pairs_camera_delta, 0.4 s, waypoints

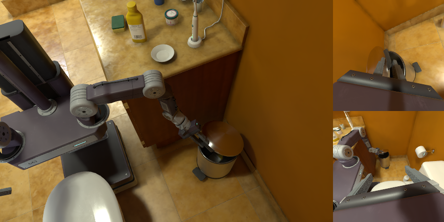R -451 283 683, 77 -1 63, 47 68 -56, 110. L 200 170 1263, 68 63 36, -71 45 55, 26. Camera 1671, -9 -49 -87

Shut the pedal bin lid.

R: position x=+0 y=+0 z=+0 rotation rx=+0.0 ry=+0.1 rz=+0.0 | L: position x=-14 y=+50 z=+56 rotation rx=+10.7 ry=+12.4 rz=+5.0 grip=-1
